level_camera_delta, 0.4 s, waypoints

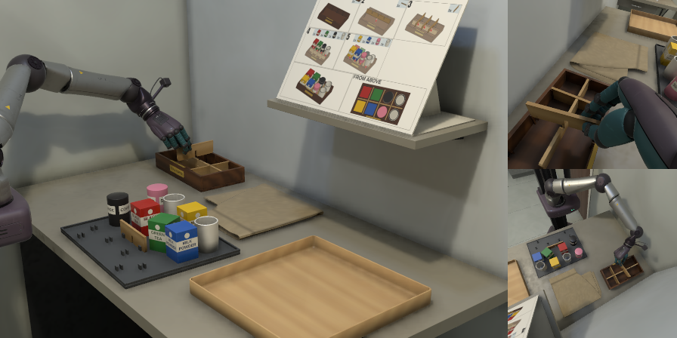R -218 622 2080, 39 89 25, 59 -4 -81, 1, tips 15 37 124, 24 52 126, 5 53 125, -10 43 56, -22 42 51. Base. Camera 717, -1 32 95, 100 2 0

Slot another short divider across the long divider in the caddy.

R503501514500505499499t503516495i497491497m500492496r500499500l500500500 B500500500
